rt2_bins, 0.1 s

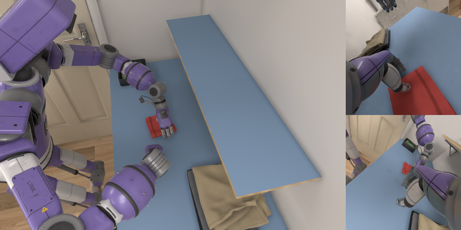R 414 -196 913, 0 0 -100, 7 100 0, 39, tips 15 20 124, 21 74 125, 4 74 125, -13 75 122. L 496 44 781, 0 2 -100, -12 99 2, 42, tips 15 -19 124, 21 -75 126, 4 -75 125, -12 -76 122. Base. Camera 416 -625 1700, 13 64 -76, 97 -23 -3

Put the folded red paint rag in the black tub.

0 128 128 128 128 128 128 149 128 128 128 128 128 128 128 128 128 128 128 128 128 128 126 128 128 128 144 128 128 128 128 128 128 128 128 128 128 128 128 128 128 128
